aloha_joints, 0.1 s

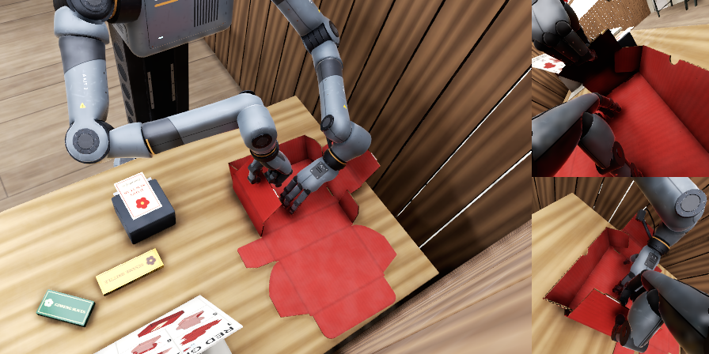R joints 45 32 -52 111 52 -86 -6, 500 -3 122, 5 -34 -94, 27 91 -31, 0, tips 17 30 108, 24 45 106, 6 45 64, -14 42 56. L joints 28 38 -33 93 78 -71 -56, 538 123 16, 2 -3 -100, -3 100 -3, 96, tips 17 13 121, 29 -106 123, 6 -108 125, -18 -107 121. Torso joints 658. Base. Camera 891 -428 1055, -36 40 -84, 56 81 14
[0.484, 0.665, -0.584, 1.621, 1.363, -1.243, -0.983, 1.00, 0.017, 0.013, 0.121, 0.029, -0.106, 0.123, 0.006, -0.108, 0.125, -0.018, -0.107, 0.121, 0.784, 0.561, -0.910, 1.932, 0.903, -1.493, -0.104, 0.00, 0.017, 0.030, 0.108, 0.024, 0.045, 0.106, 0.006, 0.045, 0.064, -0.014, 0.042, 0.056, 0.658, 0.000, 0.000, 0.000]

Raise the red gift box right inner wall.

[0.493, 0.643, -0.610, 1.566, 1.353, -1.237, -0.998, 0.92, 0.017, 0.008, 0.122, 0.029, -0.106, 0.123, 0.006, -0.106, 0.126, -0.018, -0.107, 0.121, 0.812, 0.528, -0.929, 1.877, 0.905, -1.497, -0.108, 0.00, 0.019, 0.045, 0.100, 0.023, 0.032, 0.095, 0.006, 0.045, 0.064, -0.013, 0.042, 0.057, 0.656, 0.000, 0.000, 0.000]
